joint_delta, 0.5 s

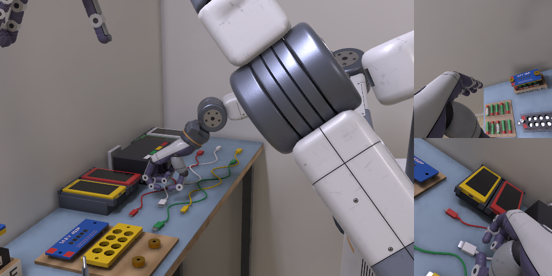R joints 30 119 -45 111 110 -33 19, 426 -524 824, 5 19 -98, 96 -26 0, 6, tips 18 32 106, 18 63 107, 6 43 75, -10 40 66, -21 39 59. L joints 143 -14 -85 20 94 -105 35, 529 -50 1260, 0 0 -100, -100 0 0, 96, tips 15 12 123, 21 -106 124, 4 -106 125, -13 -107 122, -28 -104 102. Torso joints 466. Base. Camera 364 593 1337, -3 -95 -32, -100 4 0

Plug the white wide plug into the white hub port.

R480489474508462545526501t500500500i500500500m500500500r500500499l500499500 B500500500
